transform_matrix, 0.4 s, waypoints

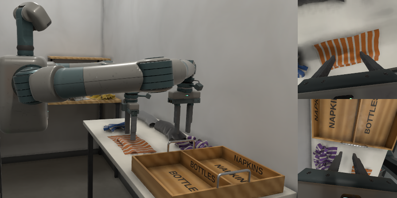R 648 -268 133, 0 0 -100, -100 0 0, 42. L 516 7 47, 0 1 -100, -9 -100 -1, 102. Base. Camera 47 -1274 445, 40 90 -16, 92 -40 4
right matrix: 0.005 -1.000 0.002 0.648 -1.000 -0.005 0.002 -0.268 -0.002 -0.002 -1.000 0.133; gripper: 0.042
left matrix: 0.996 -0.088 0.000 0.516 -0.088 -0.996 0.006 0.007 -0.001 -0.006 -1.000 0.047; gripper: 0.102
base: 0.000 0.000 0.000

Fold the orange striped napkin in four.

right matrix: 0.004 -1.000 0.002 0.654 -1.000 -0.004 0.005 -0.273 -0.005 -0.002 -1.000 0.133
left matrix: 0.998 -0.071 -0.002 0.517 -0.071 -0.998 -0.002 0.006 -0.002 0.002 -1.000 0.040; gripper: 0.105
